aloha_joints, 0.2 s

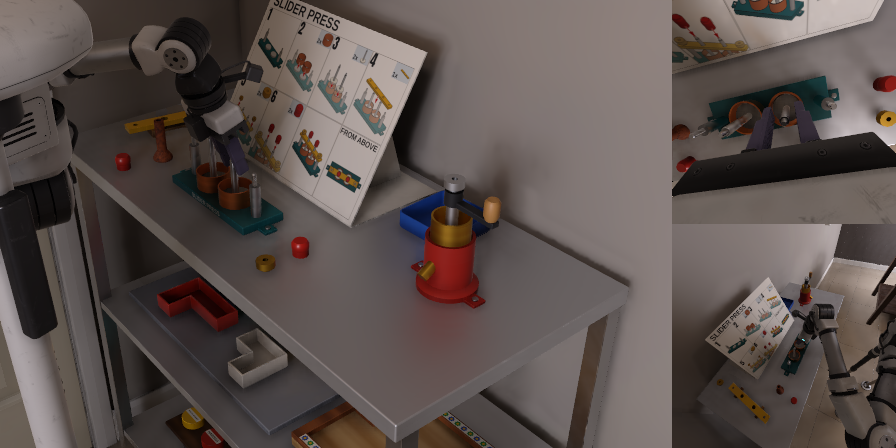R joints -70 91 70 138 89 92 -54, 610 -13 88, 29 -9 -95, -26 -97 1, 30. Torso joints 595. Base. Camera -301 -924 745, 68 52 -52, 61 -79 -1
[-1.214, 1.581, 1.219, 2.414, 1.546, 1.603, -0.943, 0.27, 0.595, 0.000, 0.000, 0.000]

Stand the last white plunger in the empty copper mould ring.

[-1.214, 1.580, 1.219, 2.414, 1.546, 1.603, -0.942, 0.27, 0.595, 0.000, 0.000, 0.000]
